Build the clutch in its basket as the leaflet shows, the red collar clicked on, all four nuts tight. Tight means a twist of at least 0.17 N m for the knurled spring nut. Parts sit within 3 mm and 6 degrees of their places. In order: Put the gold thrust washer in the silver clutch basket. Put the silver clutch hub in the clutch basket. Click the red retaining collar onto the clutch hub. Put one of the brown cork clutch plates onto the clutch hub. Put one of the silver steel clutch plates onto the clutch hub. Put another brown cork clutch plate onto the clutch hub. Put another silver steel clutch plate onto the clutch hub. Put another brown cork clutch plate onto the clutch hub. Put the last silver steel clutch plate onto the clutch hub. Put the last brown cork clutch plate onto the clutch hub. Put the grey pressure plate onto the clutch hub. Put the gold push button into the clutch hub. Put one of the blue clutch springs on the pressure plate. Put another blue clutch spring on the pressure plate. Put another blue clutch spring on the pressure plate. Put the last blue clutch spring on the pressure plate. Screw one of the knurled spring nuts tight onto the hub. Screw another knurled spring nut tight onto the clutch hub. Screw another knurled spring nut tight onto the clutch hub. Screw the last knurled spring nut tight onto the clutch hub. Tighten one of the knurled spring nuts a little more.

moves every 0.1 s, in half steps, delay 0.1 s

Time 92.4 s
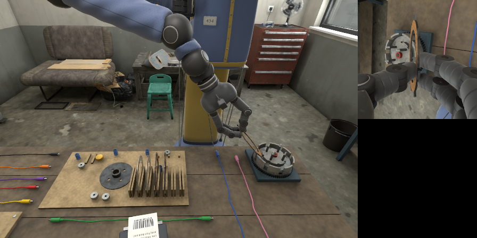C535 R555595373564576489423564495000t500490675i515509677m485509677e406500431

R590534517510492454500
R581536518509494463500
R566534515505498472500e521582492
R542532510504500482500
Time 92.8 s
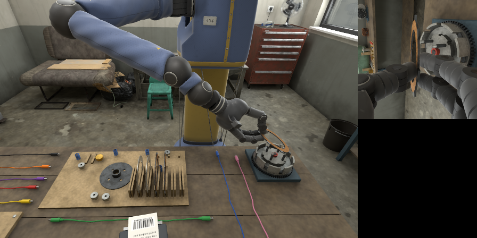C535 R574602377585553500447585498000t500490675i515509677m485509677e409523429

R520528507502500491500
R507516502
hold
R501500502
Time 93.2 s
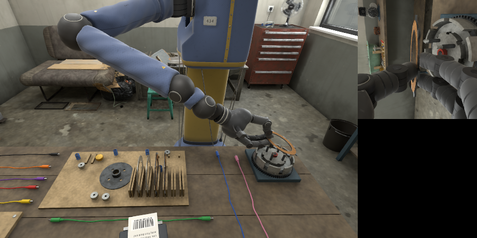C535 R580607378589546501454589500000t500490675i515509677m485509677e412531428

hold
hold
hold
R507510504499500502500
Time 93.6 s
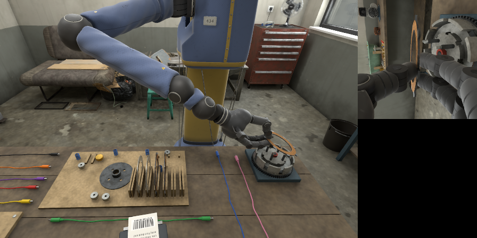C535 R580608378589546501454589500000t500490675i515509677m485509677e412531428

R511522503499498504500
R511530503499498504500
R507532502
R503530503
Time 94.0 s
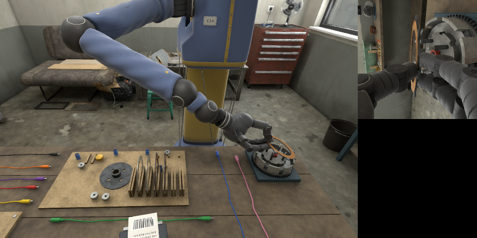C535 R582613378588548502452588499000t500490675i515509677m485509677e414532426

R501526502
R501520502
R503514503
R502512501
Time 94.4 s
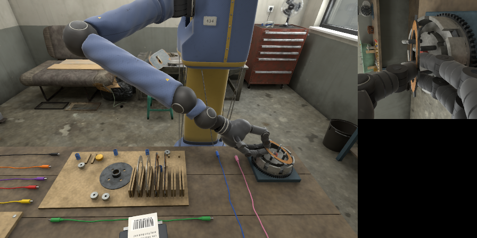C535 R581619378588548502452588499000t500490675i515509677m485509677e415536426

R502510501
R502504501
R502500501
hold
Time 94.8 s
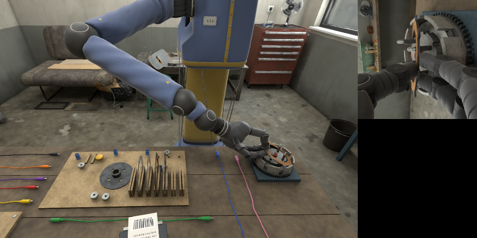C535 R582621378588548502452588499000t500490675i515509677m485509677e416537426

hold
R502496501t500513494i500490496m500489496
R502492501t500501500i500499500m500499500
R496494501t500499500i500501500m500501500
R490498503t500498500i500503500m500503500
R488500503t500499499i500502499
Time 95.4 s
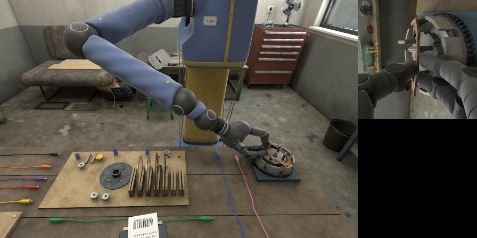C535 R581621378588548502452588499000t500488676i515510678m485510678e415537427

R488500501
R490500501
R490502501501500502500
R490502503
